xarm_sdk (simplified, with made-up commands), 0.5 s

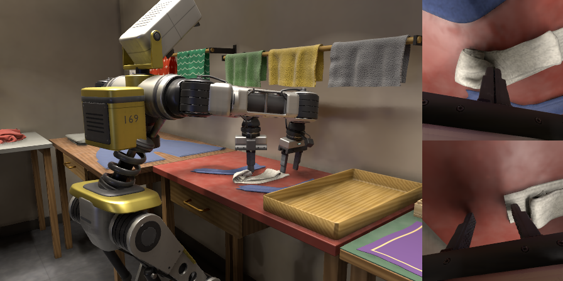R 545 -212 785, 3 17 -98, -98 20 0, 60. L 382 -149 805, 0 0 -100, 61 -79 0, 1. Base. Camera -580 -852 1130, 72 67 -18, 68 -73 -2
right.set_servo_cartesian([544.7, -212.3, 784.5, 179.8, 10.1, -101.7])
right.set_gripper_position(465)
left.set_servo_cartesian([382.2, -148.9, 805.0, 179.7, -0.1, 37.5])
left.set_gripper_position(4)
base.move(0.0, 0.0, 0.0)

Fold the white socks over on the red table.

right.set_servo_cartesian([544.7, -212.3, 784.5, 179.9, 10.1, -101.7])
left.set_servo_cartesian([383.2, -151.9, 798.0, 179.7, -0.1, 37.5])
left.set_gripper_position(3)
base.move(0.1, 0.0, 0.0)
